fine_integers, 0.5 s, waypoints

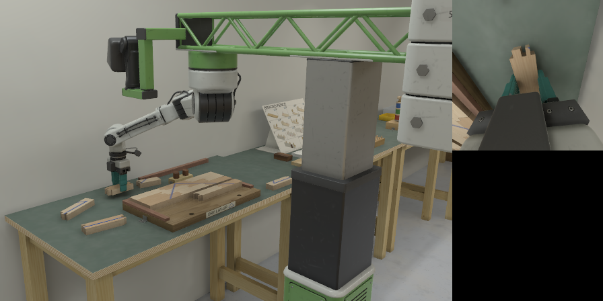R 937 -52 37, 0 0 -100, 100 3 0, 41. Base. Camera -613 916 677, 67 -69 -26, -72 -70 1
93723,-5175,3703,-21919,-22492,-32,4068,0,0,0

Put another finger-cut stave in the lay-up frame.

87331,-7209,9703,-21900,-22477,-38,3071,-3,-3,0
